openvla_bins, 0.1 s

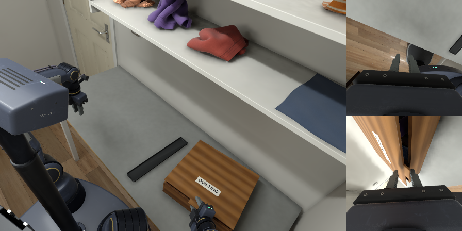R 94 372 940, -16 -21 96, -47 88 12, 34. L -460 -22 1083, -10 70 70, 87 40 -28, 23. Base. Camera 1835, 10 -70 -70

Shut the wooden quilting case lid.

128 130 130 128 128 128 77 128 128 128 128 128 128 53 128 128 128
